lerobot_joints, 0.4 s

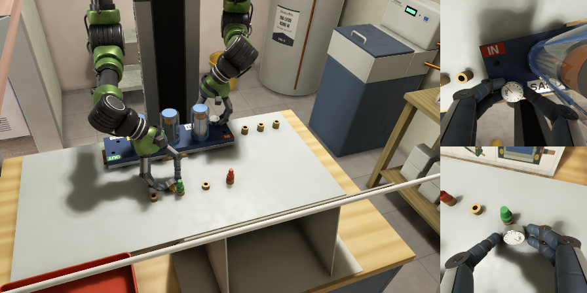R joints 2 8 82 52 -86 44, 599 -110 37, 53 29 -80, 48 -88 0, 43, tips 0 -31 146, 12 30 146, -12 30 146. L joints -15 -7 112 40 -99 101, 394 69 68, 3 1 -100, -21 -98 -2, 26, tips 0 22 143, 12 -21 146, -12 -21 145. Torso joints 734. Base. Camera 1239 -172 722, -72 23 -66, 26 96 5
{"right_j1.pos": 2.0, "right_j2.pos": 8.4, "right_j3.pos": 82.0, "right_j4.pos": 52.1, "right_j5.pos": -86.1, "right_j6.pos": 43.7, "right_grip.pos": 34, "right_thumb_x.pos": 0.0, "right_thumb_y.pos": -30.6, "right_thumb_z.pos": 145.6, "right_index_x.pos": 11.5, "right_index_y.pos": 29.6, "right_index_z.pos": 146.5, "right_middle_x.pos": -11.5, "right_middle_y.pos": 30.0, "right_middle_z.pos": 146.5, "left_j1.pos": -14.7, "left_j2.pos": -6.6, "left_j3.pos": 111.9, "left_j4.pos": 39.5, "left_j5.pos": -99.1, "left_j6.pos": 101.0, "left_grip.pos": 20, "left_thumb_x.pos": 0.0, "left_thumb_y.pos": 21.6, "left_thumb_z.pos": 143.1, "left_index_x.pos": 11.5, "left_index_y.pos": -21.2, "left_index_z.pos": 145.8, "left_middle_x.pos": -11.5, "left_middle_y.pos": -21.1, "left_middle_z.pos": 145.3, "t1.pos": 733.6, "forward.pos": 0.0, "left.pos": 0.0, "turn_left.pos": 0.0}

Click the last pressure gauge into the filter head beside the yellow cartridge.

{"right_j1.pos": 2.0, "right_j2.pos": 8.3, "right_j3.pos": 82.5, "right_j4.pos": 52.1, "right_j5.pos": -86.3, "right_j6.pos": 43.9, "right_grip.pos": 35, "right_thumb_x.pos": 0.0, "right_thumb_y.pos": -30.9, "right_thumb_z.pos": 145.7, "right_index_x.pos": 11.5, "right_index_y.pos": 30.0, "right_index_z.pos": 146.6, "right_middle_x.pos": -11.5, "right_middle_y.pos": 30.4, "right_middle_z.pos": 146.6, "left_j1.pos": -14.7, "left_j2.pos": -6.4, "left_j3.pos": 112.7, "left_j4.pos": 39.8, "left_j5.pos": -100.2, "left_j6.pos": 102.1, "left_grip.pos": 9, "left_thumb_x.pos": 0.0, "left_thumb_y.pos": 5.4, "left_thumb_z.pos": 138.4, "left_index_x.pos": 11.5, "left_index_y.pos": -6.8, "left_index_z.pos": 141.8, "left_middle_x.pos": -11.5, "left_middle_y.pos": -6.2, "left_middle_z.pos": 141.4, "t1.pos": 732.9, "forward.pos": 0.0, "left.pos": 0.0, "turn_left.pos": 0.0}
